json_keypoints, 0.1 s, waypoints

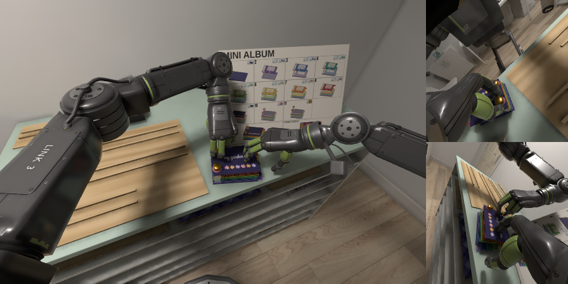R 439 -98 849, 7 26 -96, 18 95 27, 67, tips 15 6 124, 23 88 125, 6 88 125, -10 40 66, -21 39 59. L 462 37 865, -2 2 -100, 97 25 -1, 14, tips 14 -32 124, 24 -60 125, 6 -61 125, -10 -43 56, -22 -42 51. Base. Head 6 46. Camera 100 6 1269, 69 7 -72, 10 -100 0
{"right": {"points": [431.0, -128.9, 965.1, 431.7, -139.0, 837.8, 447.1, -56.5, 861.2], "thumb": [15.2, 5.8, 124.4], "index": [23.3, 87.8, 124.9], "middle": [6.3, 88.1, 125.3], "ring": [-9.7, 40.1, 65.7], "little": [-21.1, 38.8, 59.5]}, "left": {"points": [463.8, 34.7, 984.9, 478.3, 41.2, 864.8, 445.4, 32.8, 865.2], "thumb": [13.8, -31.8, 124.0], "index": [23.8, -60.5, 124.9], "middle": [5.9, -61.0, 124.7], "ring": [-10.1, -43.2, 55.8], "little": [-21.9, -41.8, 50.6]}, "base": [0.0, 0.0, 0.000], "head": [0.100, 0.799]}

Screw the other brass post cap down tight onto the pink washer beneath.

{"right": {"points": [432.2, -124.9, 947.7, 429.7, -135.5, 822.9, 443.9, -66.2, 837.6], "thumb": [15.2, 5.8, 124.5], "index": [23.9, 87.6, 125.7], "middle": [5.1, 78.7, 127.7], "ring": [-9.8, 40.3, 65.5], "little": [-20.8, 38.8, 59.5]}, "left": {"points": [464.2, 35.1, 985.9, 472.7, 38.1, 865.8, 452.7, 37.9, 866.0], "thumb": [14.7, -47.2, 118.9], "index": [22.4, -50.9, 121.2], "middle": [5.8, -52.8, 121.3], "ring": [-10.2, -43.4, 55.7], "little": [-21.6, -41.8, 50.6]}, "base": [-0.1, -0.6, -0.001], "head": [0.103, 0.796]}
